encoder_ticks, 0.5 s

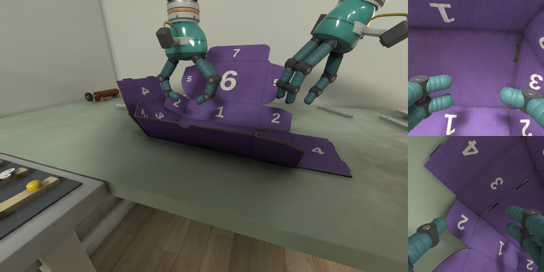R joints 100 60 -63 98 96 -77 -72, 544 -96 895, 6 31 -95, -67 72 19, 70, tips 0 -44 146, 12 43 147, -12 43 147. L joints 103 57 -68 97 91 -91 -37, 526 136 874, -1 -2 -100, 18 98 -2, 50, tips 0 34 131, 12 -33 132, -12 -33 132. Torso joints 395. Base. Head 13 25. Camera 187 21 953, 88 20 -42, 23 -97 0
3189,2733,1327,3161,3140,1169,1232,70,0,-44,146,12,43,147,-12,43,147,3219,2696,1279,3154,3085,1008,1623,50,0,34,131,12,-33,132,-12,-33,132,395,0,0,2048,2197,2333

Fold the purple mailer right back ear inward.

3118,2720,1328,3100,3136,1258,961,70,0,-44,145,12,43,146,-12,43,146,3156,2674,1253,3152,3018,1068,1626,50,0,34,131,12,-33,132,-12,-32,132,395,0,0,2048,2197,2333
